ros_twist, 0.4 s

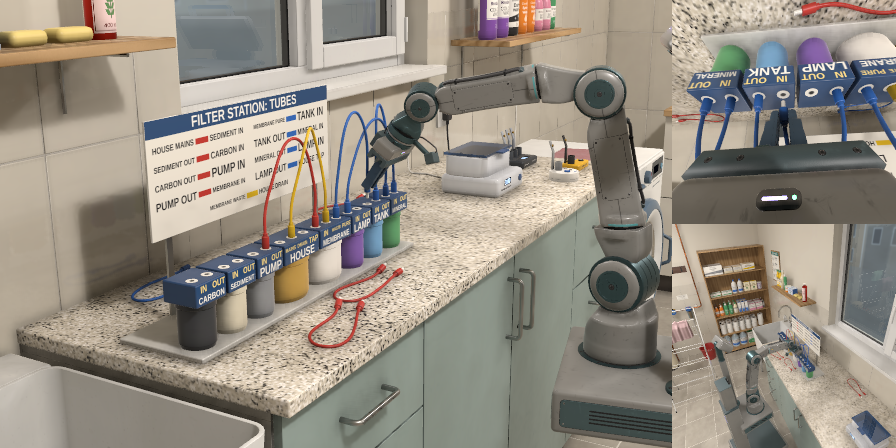R 603 -17 1084, 56 -12 -82, 19 98 -1, 13. Base. Camera 5 1840 1523, 33 -91 -26, -94 -34 -2

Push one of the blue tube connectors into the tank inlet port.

twist: {linear: {x: 0.001, y: 0.000, z: -0.034}, angular: {x: 0.02, y: 0.02, z: 0.00}}
gripper: {position: 0.000}
cmd_vel: {linear: {x: 0.000, y: 0.000}, angular: {z: 0.000}}
